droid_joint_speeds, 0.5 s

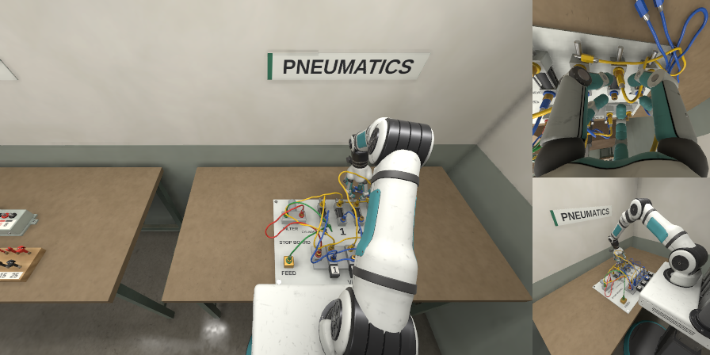R joints 16 56 78 -19 57 130, 605 -228 126, -25 -21 -95, -65 -68 32, 52, tips 0 -33 146, 28 -9 146, 23 32 146, -18 24 146, -29 -9 146. Torso joints 842. Base. Camera 20 185 933, 64 0 -77, 0 -100 0

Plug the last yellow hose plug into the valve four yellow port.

[0.01, 0.00, -0.42, 0.31, 0.20, -0.12, 0.69, 0.000, 0.002, 0.000, 0.000, 0.000, 0.000, -0.007, -0.010, 0.001, 0.000, 0.000, 0.000, 0.000, 0.000, 0.000, 0.000, 0.000, 0.000, 0.000]
